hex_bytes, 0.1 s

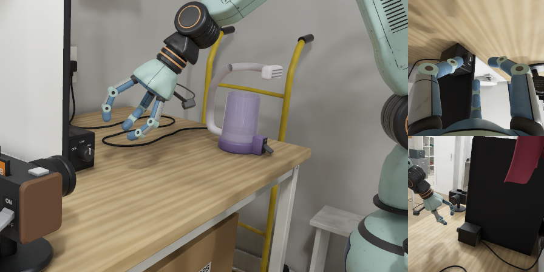R -145 227 891, -53 83 -15, -8 -22 -97, 54, tips 0 -36 146, 29 17 146, -31 18 147. Camera 339, 2 26 97, 100 -9 0

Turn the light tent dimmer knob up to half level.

7F880B7FB8008008009E2800800800800800800800800800
